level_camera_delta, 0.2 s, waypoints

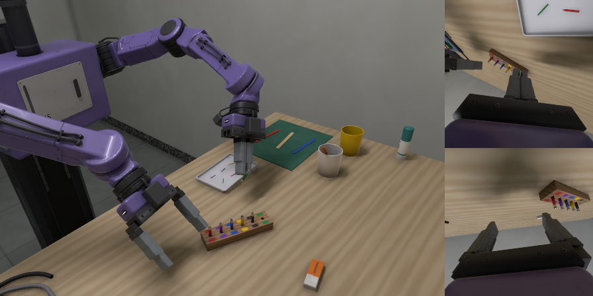R -92 451 429, 63 67 -40, 53 0 85, 94. L 28 437 631, -6 77 -64, 84 39 39, 5. Camera 521, -2 51 86, 100 5 0

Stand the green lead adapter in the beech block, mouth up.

R500500500 L514502461501496478501
